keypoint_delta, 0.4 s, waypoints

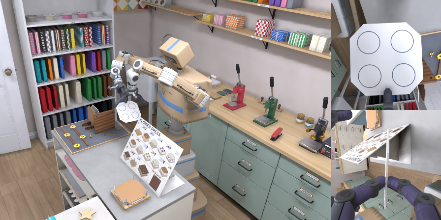R -225 884 1720, 38 58 -72, -27 82 51, 0, tips 0 -6 145, 0 7 146. L -188 868 1652, -12 97 23, -88 0 -47, 126, tips 0 96 131, 0 -96 133. Base. Camera 2031, 3 48 88, 100 -5 0

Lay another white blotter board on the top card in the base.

R500500500500500500500500500t500515492i500478488 L497529506499499502499499502t500494504i500510505 B500500500
